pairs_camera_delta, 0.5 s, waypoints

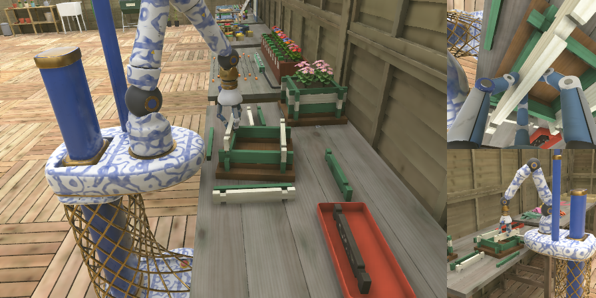R 29 -93 1201, 5 87 49, 99 3 -15, 27, tips 0 -12 147, 22 16 147, -22 16 147. Base. Camera 661, -5 -87 -49

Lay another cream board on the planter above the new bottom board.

position x=-1 y=+22 z=+13 rotation rx=-0.5 ry=-0.4 rz=-0.2 grip=-15 thumb thumb_x=+0 thumb_y=+16 thumb_z=-9 index index_x=-4 index_y=-11 index_z=-3 middle middle_x=+4 middle_y=-10 middle_z=-3
